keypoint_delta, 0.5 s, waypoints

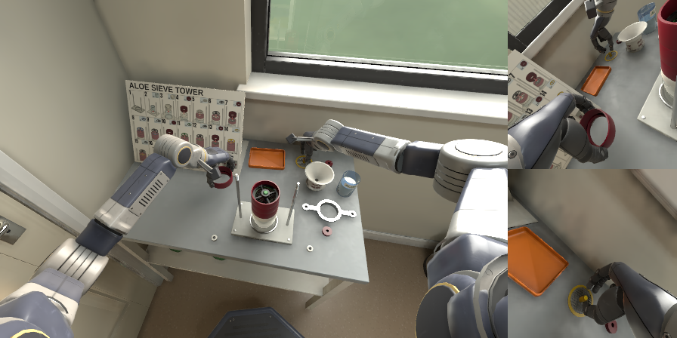R 197 638 570, 1 100 0, 0 0 100, 24, tips 15 27 124, 24 66 125, 7 66 125, -10 40 66, -22 39 59. L -108 597 442, 0 100 0, -61 0 -79, 70, tips 15 -3 125, 24 -88 125, 6 -88 125, -10 -40 61, -21 -40 54. Base. Head -5 52. Camera 683, 0 79 62, 100 0 0

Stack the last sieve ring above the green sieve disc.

R500500500t500500500i500501500m500500500r500500500l500500500 L544394481521499503480499495t500488500i499507500m500506500r500499496l500499498 B500500500
